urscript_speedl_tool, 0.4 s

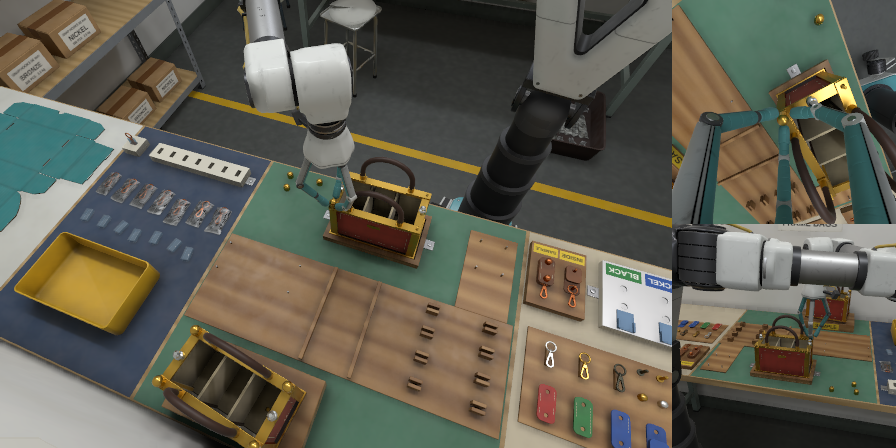R -27 607 421, 1 100 0, 98 -1 18, 17, tips 0 -15 199, 13 8 199, -13 8 199. Base. Camera 740, -3 86 52, 100 4 0

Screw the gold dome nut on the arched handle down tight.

speedl(in_tool([0.002, -0.001, -0.002, 0.02, -0.01, 0.05]), a=5)
rq_move(255)
set_thumb([0.000, 0.000, 0.001])
set_index([-0.012, -0.006, 0.000])
set_middle([-0.005, 0.002, 0.000])
set_base([0.000, 0.000, 0.000])
